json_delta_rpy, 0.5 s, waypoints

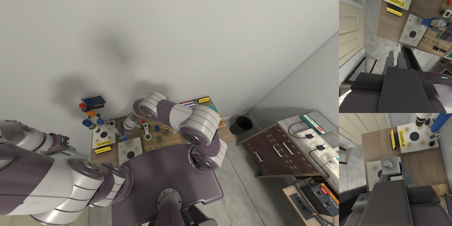R 355 219 209, 0 62 -79, 100 1 1, 34. L 231 372 417, 1 0 -100, 14 -99 0, 13. Base. Camera 7 -16 931, 50 -14 -86, -27 -96 0

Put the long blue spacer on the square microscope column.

{"right": {"position": {"x": 0.4, "y": 0.3, "z": -70.6}, "rotation": {"roll": 0.1, "pitch": -0.2, "yaw": -0.1}, "grip": 0.00}, "left": {"position": {"x": 0.0, "y": -0.1, "z": 0.0}, "rotation": {"roll": 0.0, "pitch": 0.1, "yaw": 0.0}}, "base": {"forward": 0.1, "left": 0.0, "turn_left": 0.0}}
